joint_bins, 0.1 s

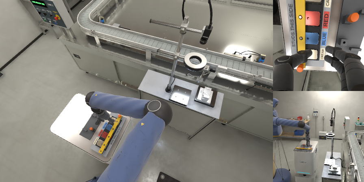R joints 90 31 -113 107 -68 -7 93, 684 -114 36, 0 0 -100, 30 95 0, 36, tips 0 -30 177, 15 29 179, -15 29 178. Torso joints 874. Base. Camera 361 -469 1111, 49 12 -86, 13 -99 -7

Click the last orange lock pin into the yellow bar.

126 123 130 131 126 126 136 62 128 128 128 128 128 128 128 128 128 128 128 128 128
